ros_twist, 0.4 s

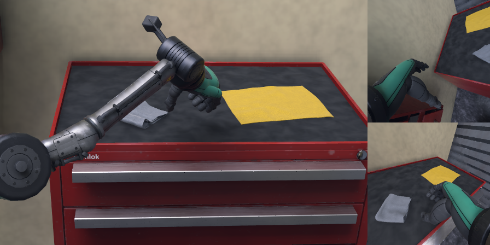R 642 -314 1033, 12 52 -84, 99 -14 5, 46, tips 15 17 124, 21 79 126, 4 77 125, -13 79 122, -27 82 110. L 559 87 1224, 0 0 -100, -100 0 0, 96, tips 15 12 123, 21 -106 124, 4 -106 125, -13 -107 122, -28 -104 102. Camera -220 -1036 1541, 69 57 -44, 65 -76 3

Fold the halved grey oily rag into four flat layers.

right_twist: {linear: {x: -0.041, y: 0.102, z: -0.016}, angular: {x: -0.65, y: 0.04, z: 0.19}}
right_gripper: {position: 0.030}
right_thumb: {thumb_x: 0.000, thumb_y: 0.008, thumb_z: 0.000}
right_index: {index_x: 0.000, index_y: -0.015, index_z: 0.000}
right_middle: {middle_x: 0.000, middle_y: -0.012, middle_z: 0.000}
right_ring: {ring_x: 0.000, ring_y: -0.015, ring_z: 0.000}
right_little: {little_x: 0.000, little_y: -0.016, little_z: 0.000}
left_twist: {linear: {x: 0.000, y: 0.000, z: 0.000}, angular: {x: 0.00, y: 0.00, z: 0.00}}
left_gripper: {position: 0.096}
left_thumb: {thumb_x: 0.000, thumb_y: 0.000, thumb_z: 0.000}
left_index: {index_x: 0.000, index_y: 0.000, index_z: 0.000}
left_middle: {middle_x: 0.000, middle_y: 0.000, middle_z: 0.000}
left_ring: {ring_x: 0.000, ring_y: 0.000, ring_z: 0.000}
left_little: {little_x: 0.000, little_y: 0.000, little_z: 0.000}
